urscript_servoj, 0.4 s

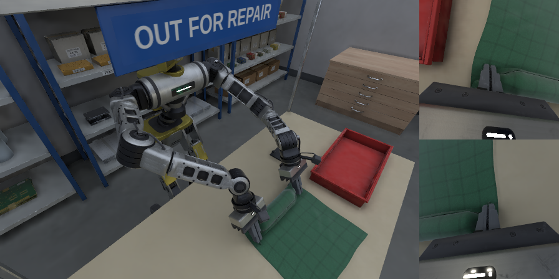R joints 96 24 -117 72 -103 50 -121, 634 -147 21, 48 1 -88, 0 -100 -1, 2. L joints 62 16 -57 69 37 -79 42, 635 111 21, 48 0 -88, 0 -100 1, 2. Torso joints 334. Base. Camera 750 -460 668, -56 53 -64, 69 73 0
servoj([1.6678, 0.4140, -2.0402, 1.2636, -1.7937, 0.8675, -2.1162]) # right
rq_move(250) # right
servoj([1.0843, 0.2834, -0.9960, 1.2074, 0.6499, -1.3816, 0.7297]) # left
rq_move(249) # left
set_torso([0.334])
set_base([0.000, 0.000, 0.0000])

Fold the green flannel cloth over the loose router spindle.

servoj([1.7284, 0.5254, -2.0843, 1.5665, -1.9313, 0.9155, -1.8966]) # right
rq_move(255) # right
servoj([0.9882, 0.3912, -0.9926, 1.5115, 0.6241, -1.5057, 0.8530]) # left
rq_move(244) # left
